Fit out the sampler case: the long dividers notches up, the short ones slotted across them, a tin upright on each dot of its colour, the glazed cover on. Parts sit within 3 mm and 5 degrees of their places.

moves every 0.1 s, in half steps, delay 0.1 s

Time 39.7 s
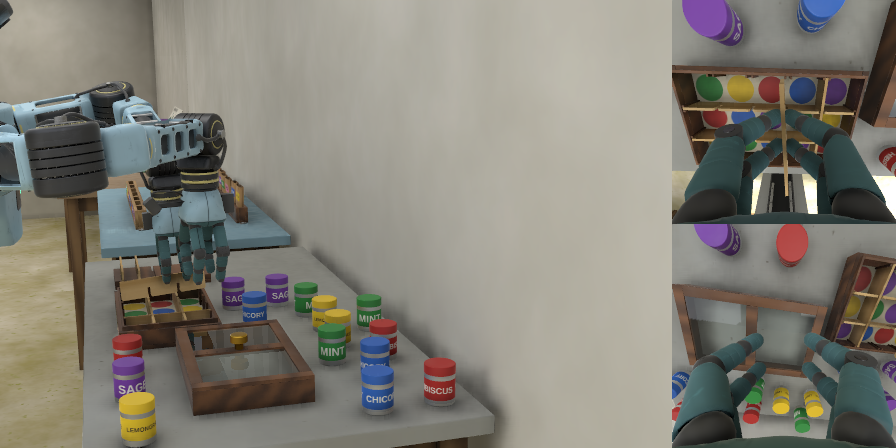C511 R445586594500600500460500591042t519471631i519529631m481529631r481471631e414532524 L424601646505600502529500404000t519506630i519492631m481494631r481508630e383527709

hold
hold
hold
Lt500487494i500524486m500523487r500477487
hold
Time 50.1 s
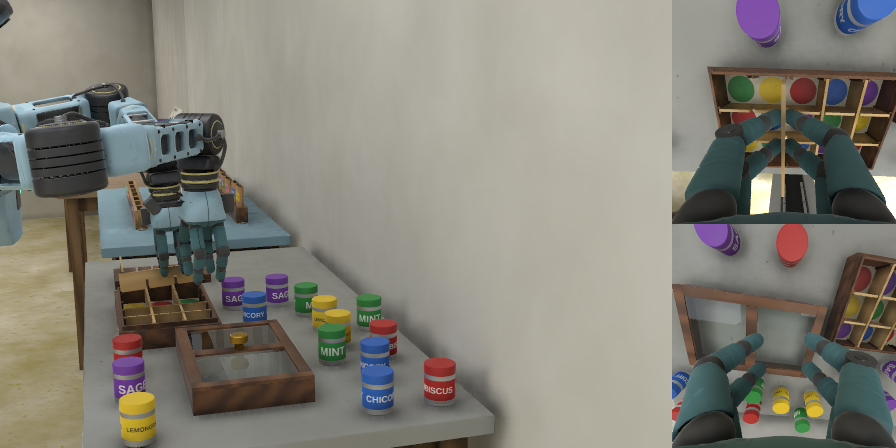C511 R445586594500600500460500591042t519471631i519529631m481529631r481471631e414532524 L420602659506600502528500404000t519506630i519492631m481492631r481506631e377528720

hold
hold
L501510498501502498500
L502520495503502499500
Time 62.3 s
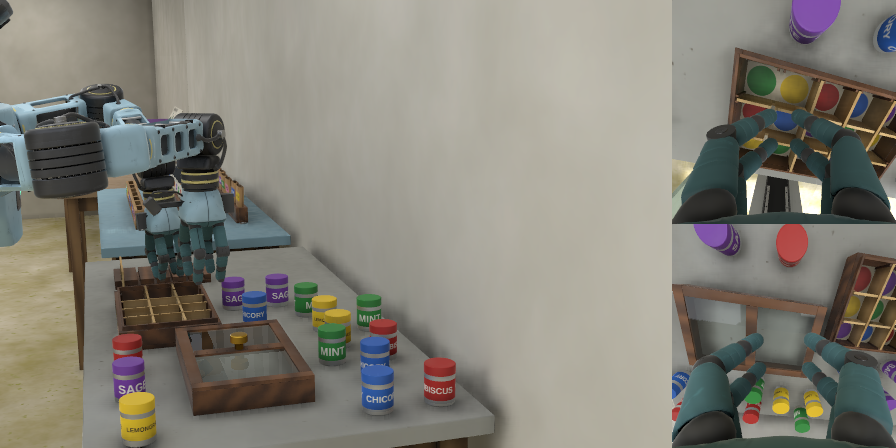C511 R445586594500600500460500591042t519471631i519529631m481529631r481471631e414532524 L416604666507600502549498413014t519515631i519485631m481485631r481515631e371528728

L446500590498450504500e423492562
L444500589498450504500
L444500589498450504500
L444502589498450504500
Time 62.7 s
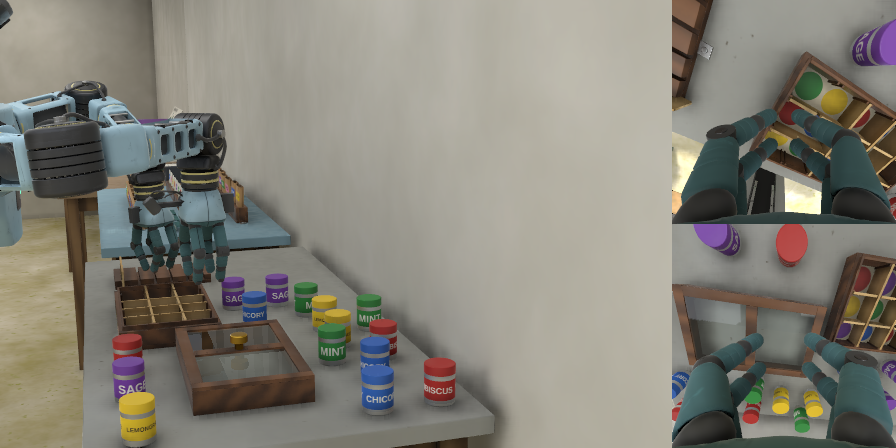C511 R445586594500600500459500591042t519471631i519529631m481529631r481471631e414532524 L407604682505600502573498432014t519515631i519485631m481485631r481515631e359527739

L446502590499450502500
L447502588499450502500
L447500588499450502500
L445500587498452504500
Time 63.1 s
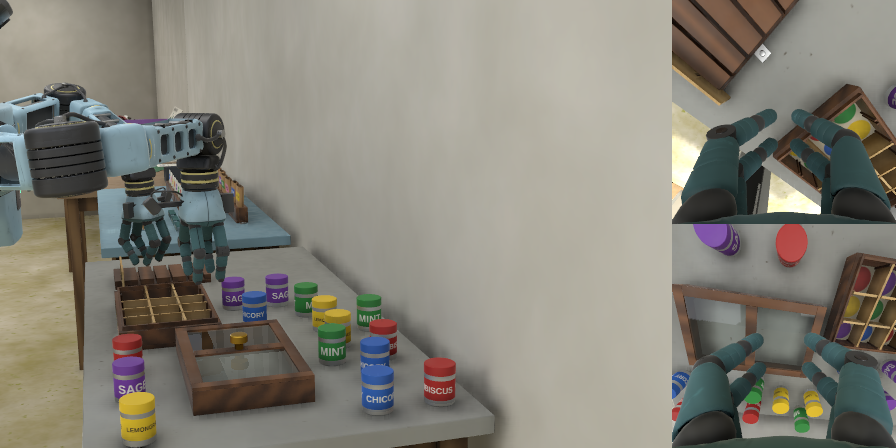C511 R445586594500600500459500591042t519471631i519529631m481529631r481471631e414532524 L399604696504600502589498455014t519515631i519485631m481485631r481515631e344528747

L445502587498452504500
L444502589499450502500
L445500587499450502500
L447500588499450502500
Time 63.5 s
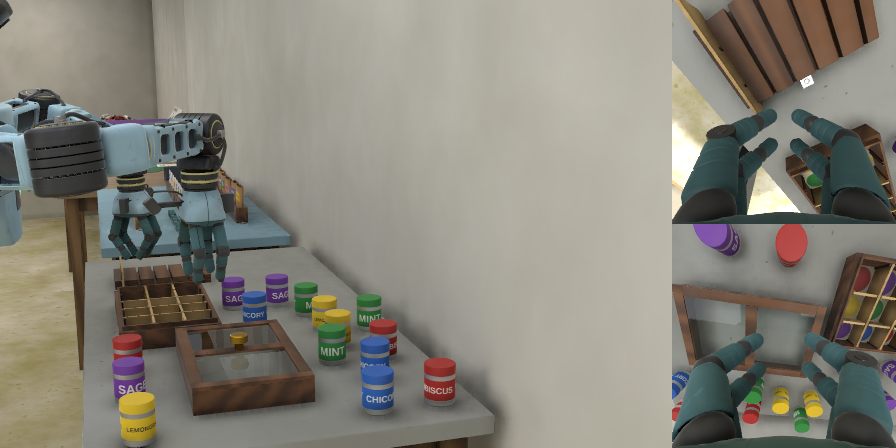C511 R445586594500600500459500591042t519471631i519529631m481529631r481471631e414532524 L390604710502600501598498480014t519515631i519485631m481485631r481515631e327532751

L447502588499452502500
L447508588499452502500
L448516584499452502500
L458536569499460502500
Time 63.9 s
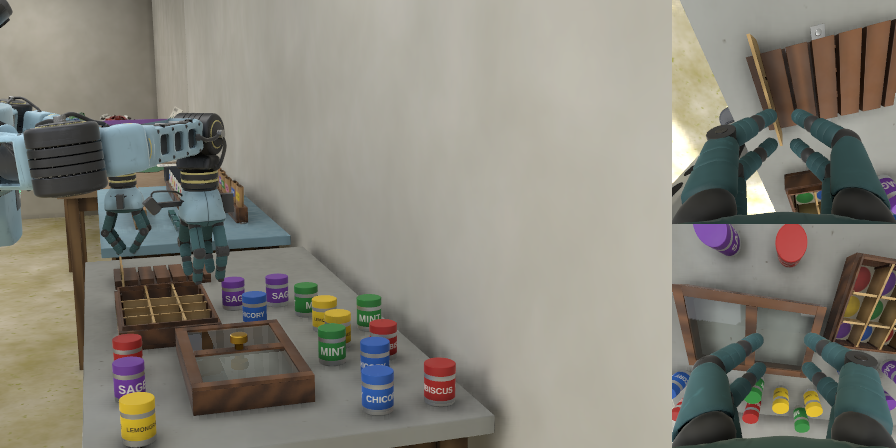C511 R445586594500600500459500591042t519471631i519529631m481529631r481471631e414532524 L382604724501600500600499507014t519515631i519485631m481485631r481515631e311536751

L468552551499470502500
L480558530499482502500
L489550515
L496534505
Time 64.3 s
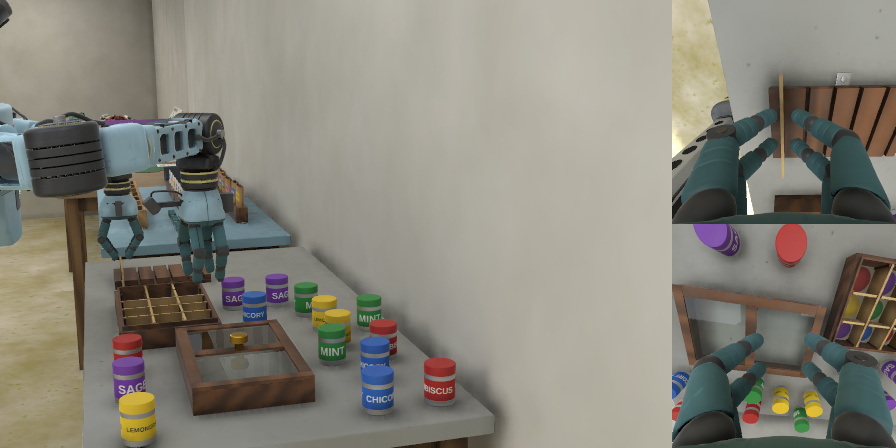C511 R445586594500600500460500591042t519471631i519529631m481529631r481471631e414532524 L376611733501600499597500526014t519515631i519485631m481485631r481515631e303540749

hold
hold
hold
hold
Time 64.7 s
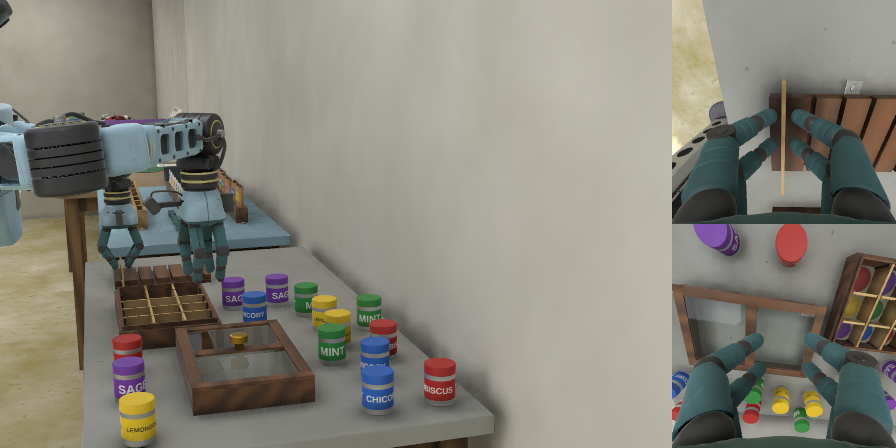C511 R445586594500600500460500591042t519471631i519529631m481529631r481471631e414532524 L376615734500600499596500527014t519515631i519485631m481485631r481515631e304540749

hold
hold
L499500497
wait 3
R495504473 L499500497502500501500t500496501i500505500m500505500r500496501
R488510444
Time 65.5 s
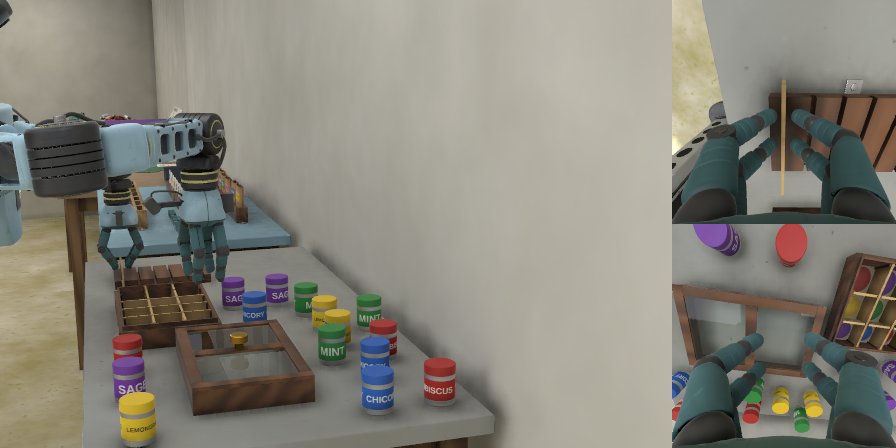C511 R445586594500600500459500591042t519471631i519529631m481529631r481471631e414532524 L376615734500600499596500527014t519515631i519485631m481485631r481515631e304540749

R482516410 Lt500496500i500505500m500505500r500496500
R478520389500498500500 L497500497t500494500i500505500m500505500r500495500
R476522375 Lt500494500i500505500m500505500r500494500
R475522368 L498494499t500495500i500505500m500505500
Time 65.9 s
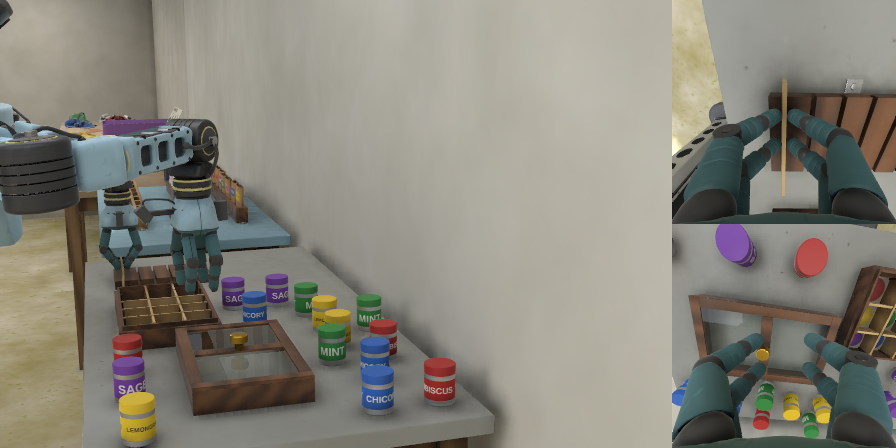C511 R444588585500600501459500591042t519471631i519529631m481529631r481471631e405537516 L376616734500600500596500527005t519511631i519490631m481490631r481511631e304540749

R474524365497498501500e375554456 L498470499t500497498i500505498m500505498r500496498
R474524365e376552468 L501444498t500491495i500514492m500514492r500487493
R474524365497498501500e383550482 L504422491501508498500t500486492i500522487m500522487r500479488
R474524365e387536488 L512414479500518500500t500484492i500524486m500524486r500477487
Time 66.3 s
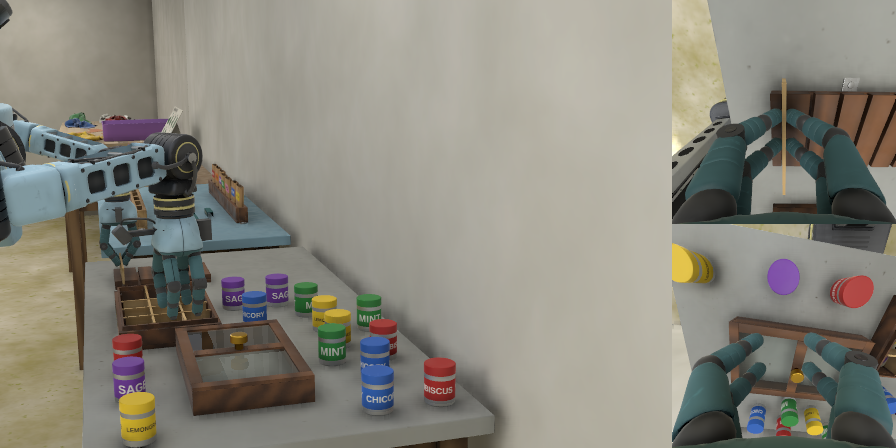C511 R440592562500600501458499591042t519471631i519529631m481529631r481471631e385546508 L376612733500600500596500527000t519508631i519492631m481492631r481508631e303540749

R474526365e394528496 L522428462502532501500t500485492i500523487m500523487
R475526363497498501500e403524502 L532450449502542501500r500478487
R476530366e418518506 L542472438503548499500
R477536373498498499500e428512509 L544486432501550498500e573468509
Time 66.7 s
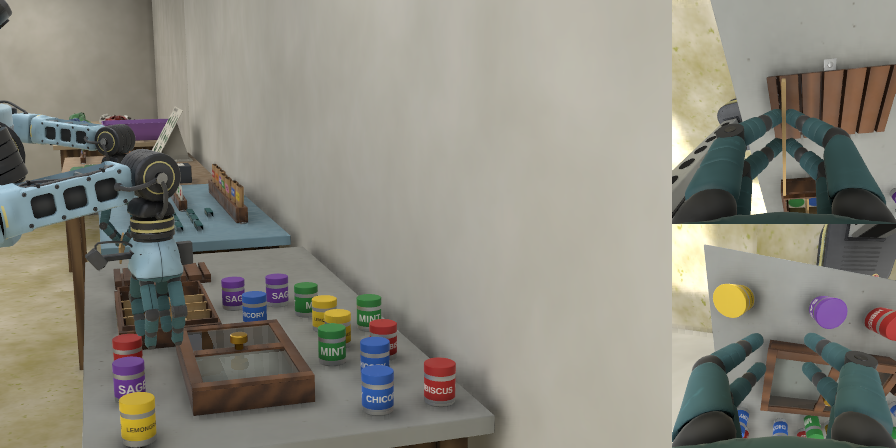C511 R436596541500600501457499590042t519471631i519529631m481529631r481471631e368551507 L379600729500600501599499514000t519507630i519493631m481493631r481507631e306538750

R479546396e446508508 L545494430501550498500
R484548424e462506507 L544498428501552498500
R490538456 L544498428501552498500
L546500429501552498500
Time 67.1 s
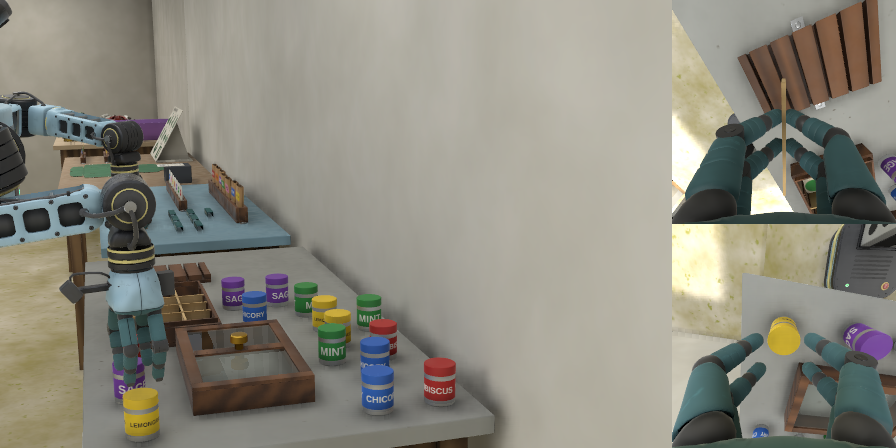C511 R433602523500600501457499590042t519471631i519529631m481529631r481471631e358553508 L386598718501600502599499486000t519507630i519493631m481493631r481507631e318533751

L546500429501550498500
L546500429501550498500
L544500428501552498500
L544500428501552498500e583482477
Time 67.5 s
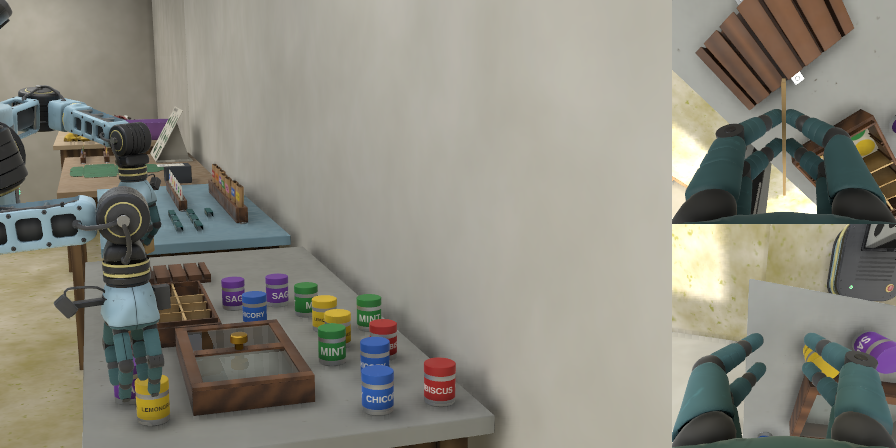C511 R432605521501600500457500590042t519471631i519529631m481529631r481471631e357554509 L393598708502600503592499462000t519507630i519493631m481493631r481507631e332529750

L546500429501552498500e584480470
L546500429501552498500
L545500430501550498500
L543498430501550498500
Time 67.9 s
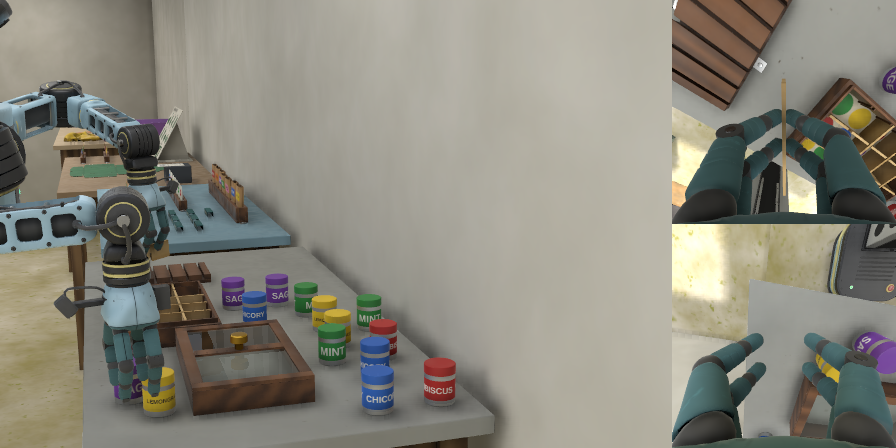C511 R432605521501600500457500590042t519471631i519529631m481529631r481471631e357553509 L401598695503600503576499435000t519507630i519493631m481493631r481507631e346526745

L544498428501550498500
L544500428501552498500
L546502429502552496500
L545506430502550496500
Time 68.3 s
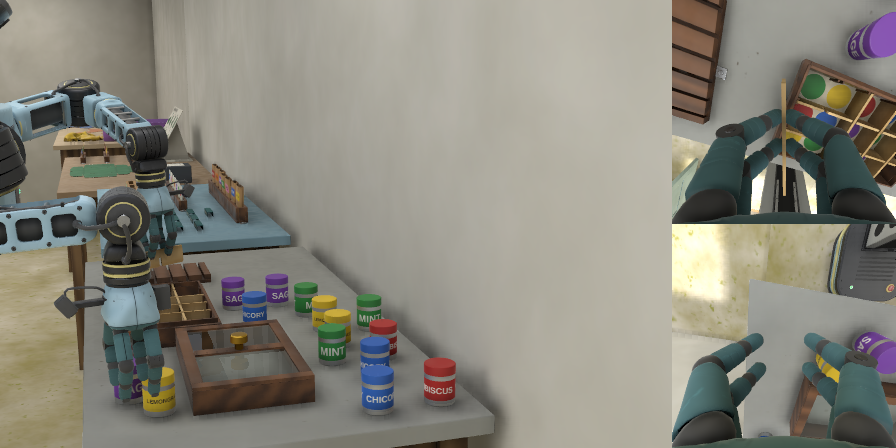C511 R432605521501600500457500590042t519471631i519529631m481529631r481471631e357553509 L409598684504600503555500416000t519507630i519493631m481493631r481507631e358526739

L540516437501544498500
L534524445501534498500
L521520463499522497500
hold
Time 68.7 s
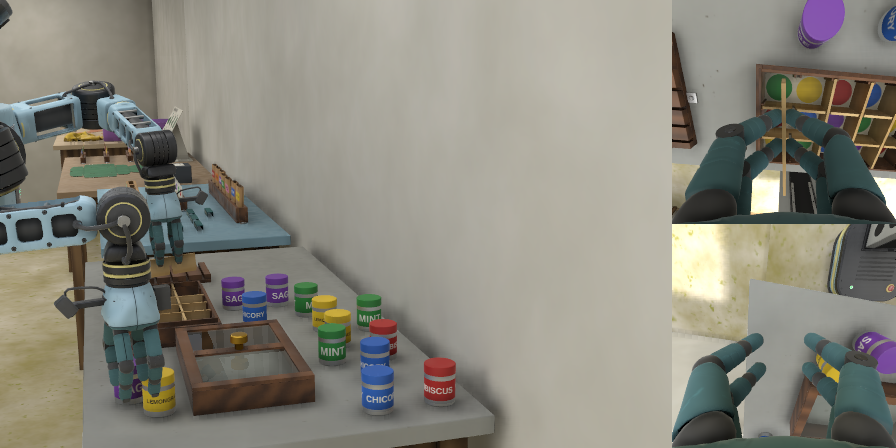C511 R432605521500600500457500590042t519471631i519529631m481529631r481471631e357553509 L416600673505600503532501405000t519507630i519493631m481493631r481507631e368527731

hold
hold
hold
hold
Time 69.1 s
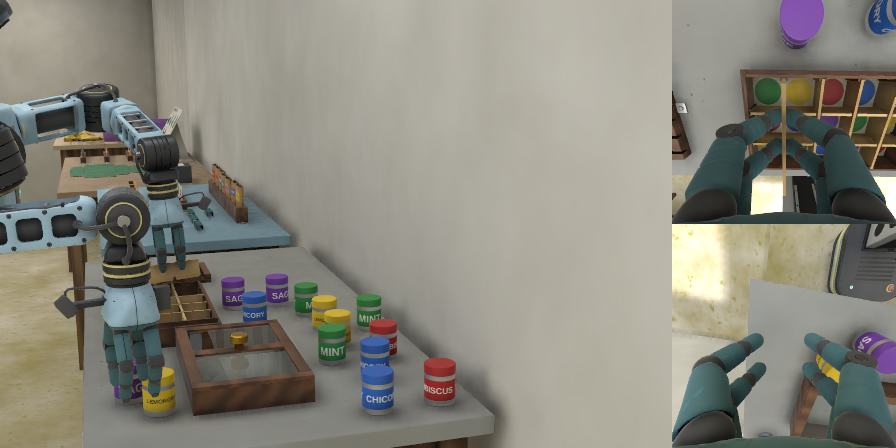C511 R432605521500600500457500590042t519471631i519529631m481529631r481471631e357553509 L417602671507600502527500404000t519507630i519493631m481493631r481507631e370528730

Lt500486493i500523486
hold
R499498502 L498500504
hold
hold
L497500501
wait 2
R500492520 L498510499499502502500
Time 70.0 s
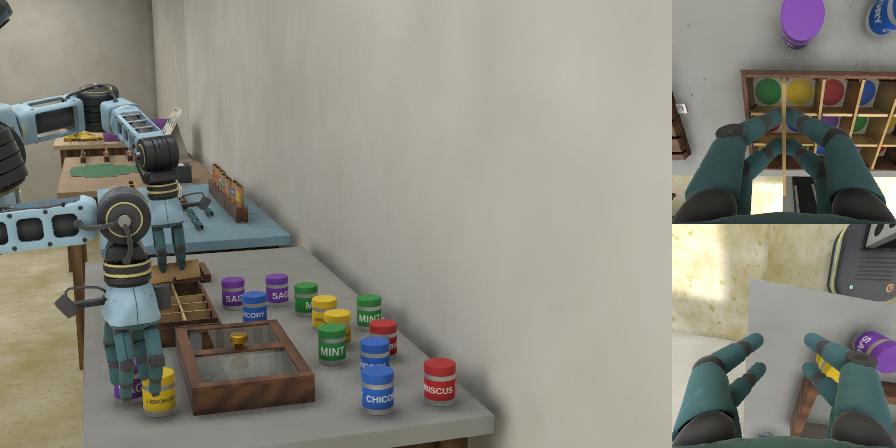C511 R433605521500600500457500590042t519471631i519529631m481529631r481471631e357553509 L417602671507600502527500404000t519507630i519493631m481493631r481507631e370528730

R503486541 L496520498498504504500
R506486564499498502500 L497524501
R508490578e537498495 L497522501
R508496587e542500495 L496516500499500502500
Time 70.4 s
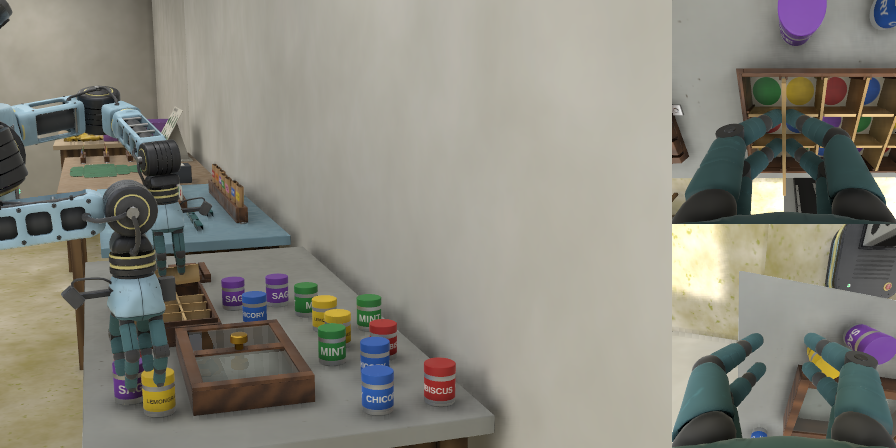C511 R433603527500600500456500590042t519471631i519529631m481529631r481471631e359553508 L417605671505600501526500403000t519507630i519493631m481493631r481507631e370530730

R508498589500500500500 L494512499
R505506579 L496510500499500506500
R503514565 L497514501498500508500
R501514542 L500522500498500510500
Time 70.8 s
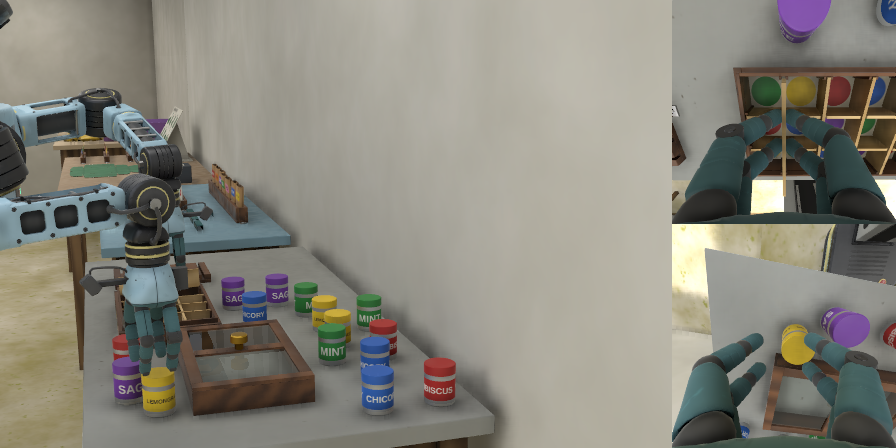C511 R435603539500600499456501590042t519471631i519529631m481529631r481471631e366552507 L417606671504600501526500403000t519507630i519493631m481493631r481507631e371531730

L500530500498500508500
L497538501498500505500
L497542501e507518494
L495544502e508516493
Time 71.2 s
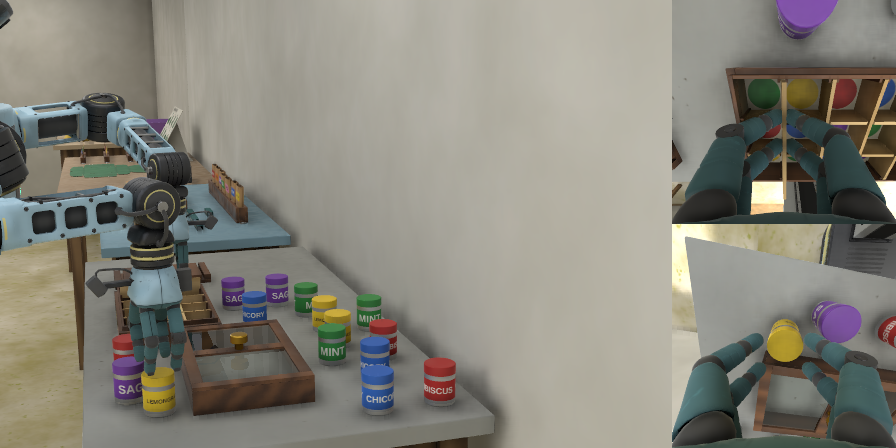C511 R435605544500600499456500590042t519471631i519529631m481529631r481471631e369551507 L417611671498600499526500403000t519507631i519493631m481493631r481507630e372533728

L497540501
hold
hold
L497510501
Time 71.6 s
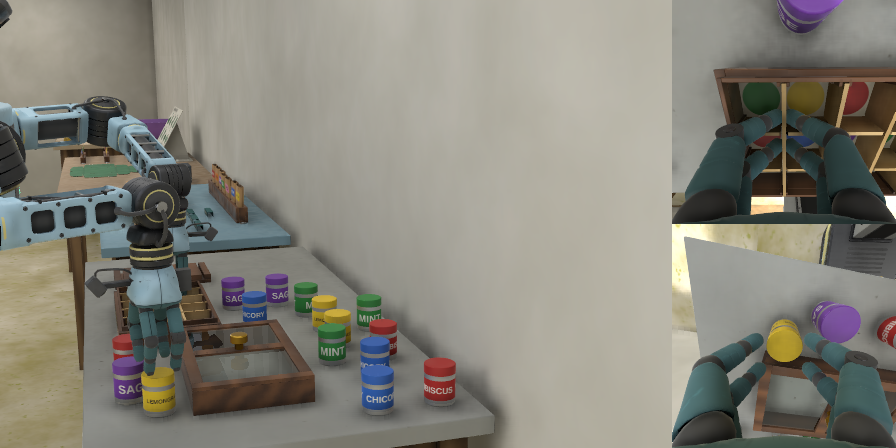C511 R435605544500600500456500590042t519471631i519529631m481529631r481471631e369551507 L417616671499600499526500403000t519507630i519493630m481493631r481507630e373535728

hold
L499508502
hold
R499502502
R499512502
R499522502e502504501
